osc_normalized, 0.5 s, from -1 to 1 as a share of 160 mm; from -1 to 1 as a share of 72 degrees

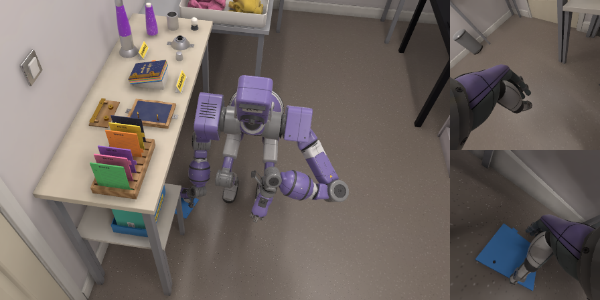R 149 -354 41, -10 1 -100, -33 -95 2, 96, tips 15 -13 122, 21 107 124, 4 108 125, -12 109 121. L 426 65 484, -22 -4 -97, -95 23 21, 13, tips 15 -33 125, 24 -61 126, 6 -60 125, -10 -40 66. Base. Camera 1356 41 2012, -64 -8 -77, -15 99 2

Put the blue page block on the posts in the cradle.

[-0.003, -0.001, -0.047, 0.009, 0.013, -0.007, -1.00, -0.002, -0.045, -0.027, 0.000, 0.044, -0.027, 0.000, 0.046, -0.024, 0.000, 0.038, -0.021, 0.000, 0.000, 0.000, 0.000, 0.000, 0.000, 0.73, 0.000, 0.000, 0.000, 0.000, 0.000, 0.000, 0.000, 0.000, 0.000, 0.000, 0.000, 0.000, 0.000, 0.000, 0.000]
